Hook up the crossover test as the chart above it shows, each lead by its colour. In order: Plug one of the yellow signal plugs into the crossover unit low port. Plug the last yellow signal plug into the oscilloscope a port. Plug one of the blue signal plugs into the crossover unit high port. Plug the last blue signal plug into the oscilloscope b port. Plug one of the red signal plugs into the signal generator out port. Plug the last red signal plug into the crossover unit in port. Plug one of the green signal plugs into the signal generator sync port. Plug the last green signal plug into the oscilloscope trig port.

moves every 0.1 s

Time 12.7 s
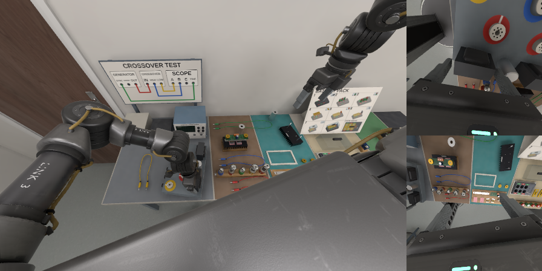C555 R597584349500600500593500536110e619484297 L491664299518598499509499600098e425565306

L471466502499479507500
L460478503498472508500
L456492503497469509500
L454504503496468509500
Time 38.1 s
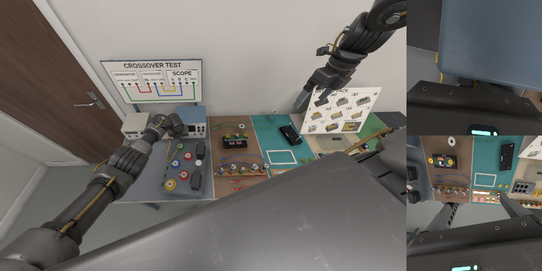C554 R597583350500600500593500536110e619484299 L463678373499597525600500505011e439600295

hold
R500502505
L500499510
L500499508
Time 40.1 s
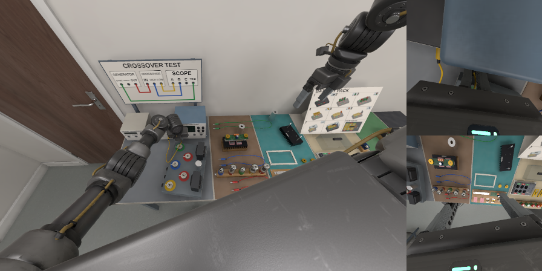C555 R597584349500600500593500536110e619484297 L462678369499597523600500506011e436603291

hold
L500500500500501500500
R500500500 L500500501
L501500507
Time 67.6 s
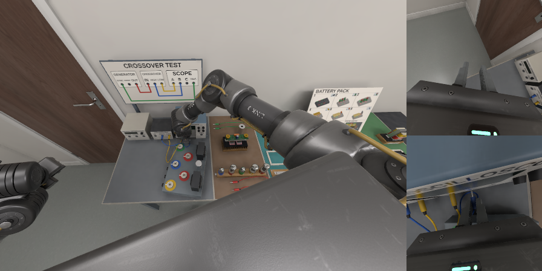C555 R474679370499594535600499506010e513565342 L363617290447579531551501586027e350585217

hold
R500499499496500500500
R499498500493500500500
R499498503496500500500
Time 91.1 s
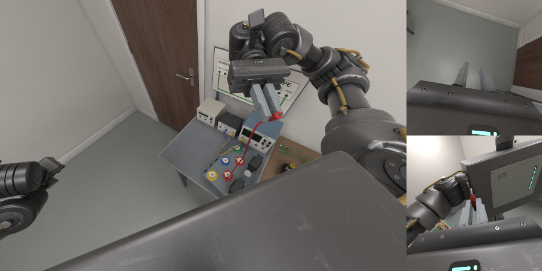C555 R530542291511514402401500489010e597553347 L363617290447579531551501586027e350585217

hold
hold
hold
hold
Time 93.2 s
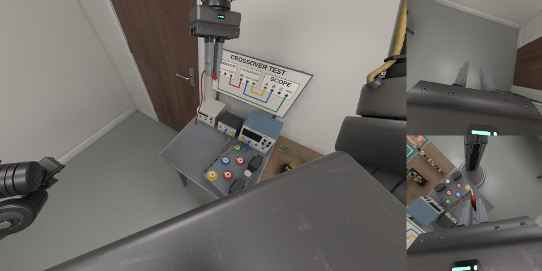C555 R505550338499592460412480456010e560478325 L363617290447579531551501586027e351585217

R487514525523473505500
R488517524522472506500
R488520521520472507500
R489525519517471509500
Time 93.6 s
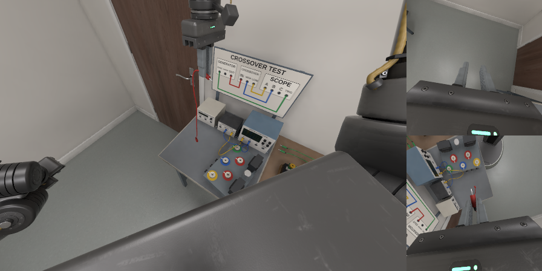C555 R499556348500600491438493422010e556475322 L363617290447579531551501586027e351585217

R490531517512470509500
R492536516507469508500e512523524
R494543516503468506500e508531530
R497549515500469503500e502536532
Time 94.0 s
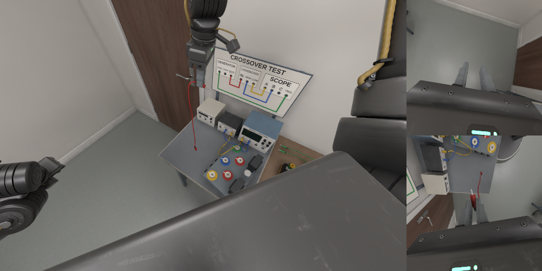C555 R496571355491600501478499403010e560483331 L363617290447579531551501586027e350585217

R500552515500471499500e492535529
R502553515501473496500e485537527
R504554516503474494500e482539525
R506555518505476493500e481540522
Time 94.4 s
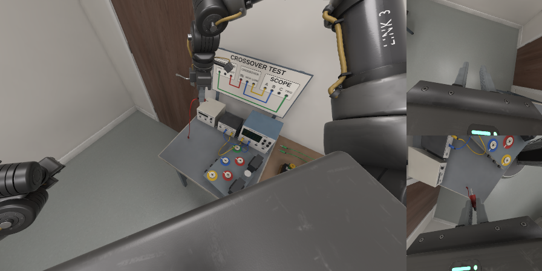C555 R497593361495600499517500401010e555499342 L363617290447579531551501586027e350585217

R508555520508478492500e484541520
R509555522510479493500
R509554523512480494500e489538514
R510554524513481495500e495543514
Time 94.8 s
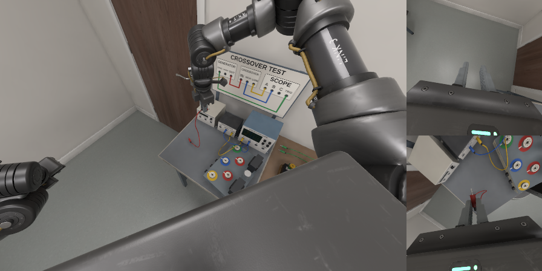C555 R500616370504599512547509412010e548515349 L363617290447579531551501586027e351585217

R511553524514481496500e503549514
R511553525514482497500e512555513
R512553526514483499500e518555510
R513554527514484499500e518552506
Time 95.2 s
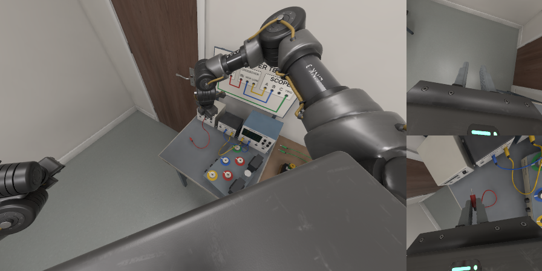C555 R505639381503595531568521430010e551537354 L363617290447579531551501586027e351585217

R513550525513486500500
R511543522510489501500
R509535517507492501500
R507525514504496501500
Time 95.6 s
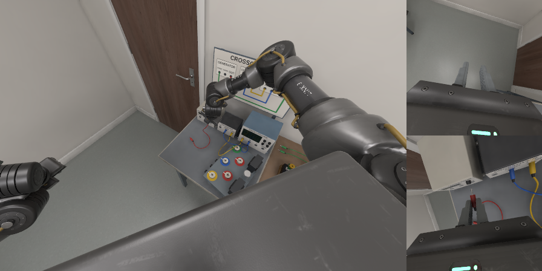C555 R509658390497590544579529446010e556553355 L363618290447579531551501586027e350585217

R505515509502498501500
R502506505
hold
hold
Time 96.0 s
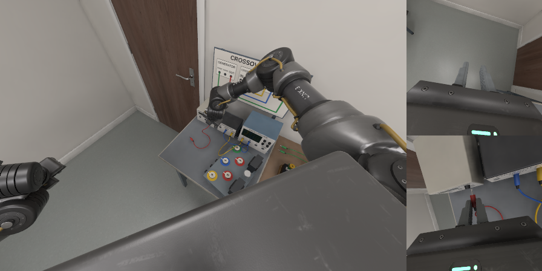C555 R511662392496589546580531448010e557556355 L363618290447579531551501586027e350585217

hold
hold
hold
R499499500
hold
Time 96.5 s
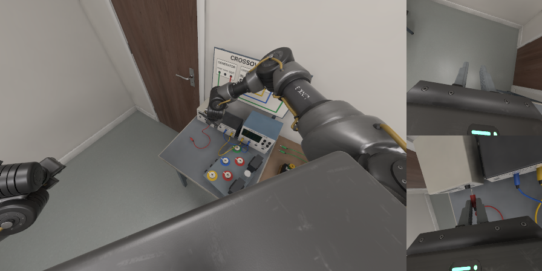C555 R510662392496589546580531448010e557556355 L363618290447579531551501586027e351585217

hold
hold
R497507501499499501500
R494516503498499501500
R494523506496498502500
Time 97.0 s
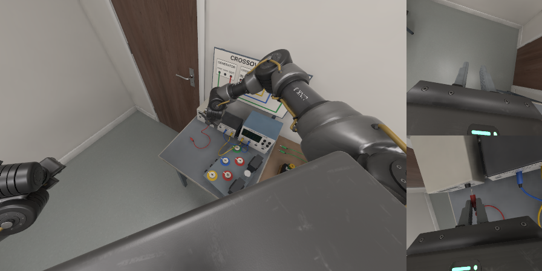C555 R509665393495589545580531448010e556558355 L363618290447579531551501586027e350585217

R495526508495498503500
R496526508
R497523507
R498517506500500501500
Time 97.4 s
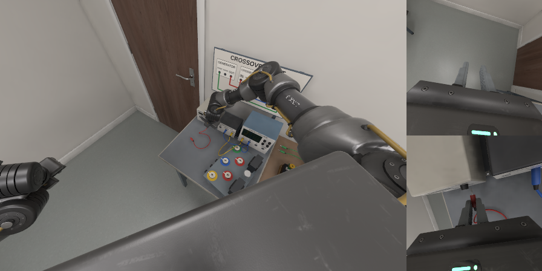C555 R507674396492591540580530448010e553567353 L363618290447579531551501586027e350585217

R499510504
R500505503501500500500
R501503503502500499500
R502501504503501498500
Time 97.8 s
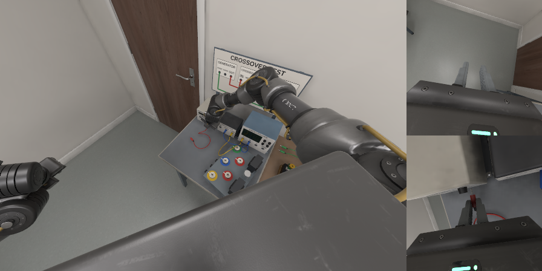C555 R507679398492591541580531449010e552569352 L363618290447579531551501586027e351585217

R502500504503502498500
R503501504504502497500
R503501505504501497500
hold
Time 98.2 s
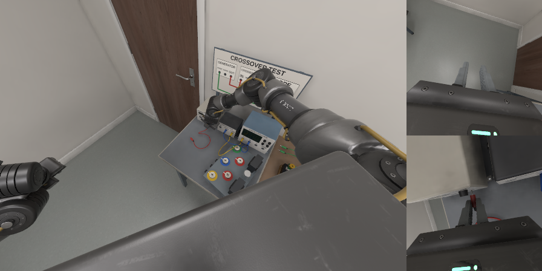C555 R508679400496589546580531448010e550570352 L363618290447579531551501586027e351585217

hold
R501500502
hold
R502500502
R504500505
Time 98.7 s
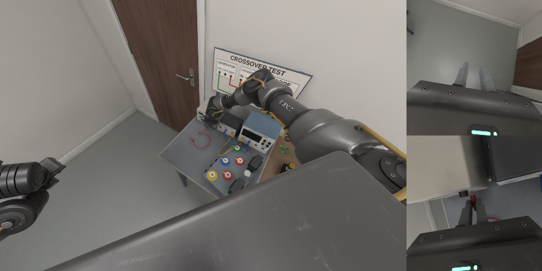C555 R508679400496589546580531449010e549571352 L363618290447579531551501586027e351585217

R506500508
R508500511
R509500512
R508501512503501499500
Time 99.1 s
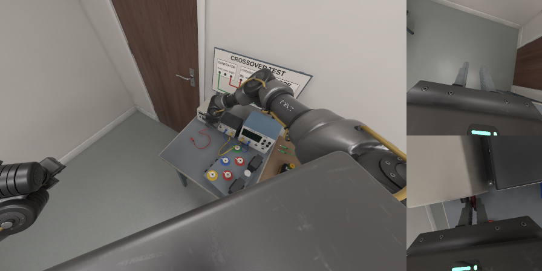C554 R510679403495589545580531449010e551571353 L363618290447579531551501586027e351585218

R507501511505502497500
hold
R507501511
hold
hold
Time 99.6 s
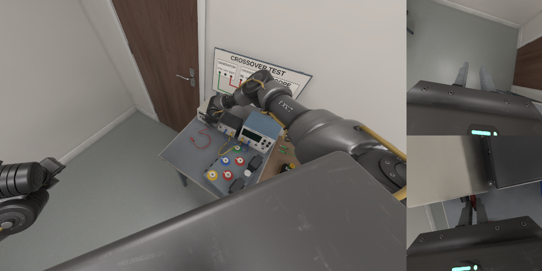C554 R510679403497588547580530449010e550571353 L363618290447579531551501586027e351585218

R505500507501501500500
R503500504500500501500
R501500501
R500500499500500500500
